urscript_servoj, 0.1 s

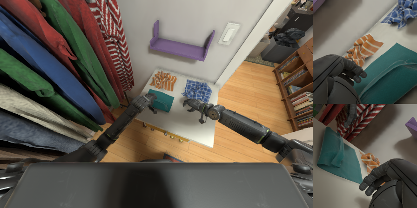R joints 20 58 -54 100 67 -14 -16, 485 -191 887, 25 21 -94, 71 62 33, 30, tips 13 18 105, 18 61 105, 3 61 105, -11 61 103, -23 62 91. L joints 16 15 -40 103 5 -62 22, 506 40 909, 15 -6 -99, -91 38 -16, 70, tips 13 2 104, 18 -80 105, 3 -80 106, -11 -81 102, -23 -82 89. Torso joints 838. Base. Head 0 57. Camera 122 26 1497, 54 -1 -84, 0 -100 2
servoj([0.3518, 1.0040, -0.9340, 1.7367, 1.1698, -0.2360, -0.2782]) # right
rq_move(159) # right
set_thumb([0.013, 0.018, 0.105]) # right
set_index([0.018, 0.061, 0.105]) # right
set_middle([0.003, 0.061, 0.105]) # right
set_ring([-0.011, 0.061, 0.103]) # right
set_little([-0.023, 0.062, 0.091]) # right
servoj([0.2841, 0.2542, -0.6926, 1.7959, 0.0865, -1.0906, 0.3817]) # left
rq_move(34) # left
set_thumb([0.013, 0.002, 0.104]) # left
set_index([0.018, -0.080, 0.105]) # left
set_middle([0.003, -0.080, 0.106]) # left
set_ring([-0.011, -0.081, 0.102]) # left
set_little([-0.023, -0.082, 0.089]) # left
set_torso([0.838])
set_base([0.000, 0.000, 0.0000])
set_head([0.0011, 0.9998])

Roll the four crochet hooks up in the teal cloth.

servoj([0.3962, 1.0278, -1.0009, 1.7263, 1.2947, -0.1982, -0.3808]) # right
rq_move(158) # right
set_little([-0.023, 0.063, 0.091]) # right
servoj([0.2658, 0.2463, -0.6954, 1.8045, 0.0544, -1.0831, 0.3966]) # left
set_thumb([0.013, 0.002, 0.105]) # left
set_index([0.018, -0.081, 0.105]) # left
set_middle([0.004, -0.080, 0.106]) # left
set_base([0.000, 0.000, -0.0001])
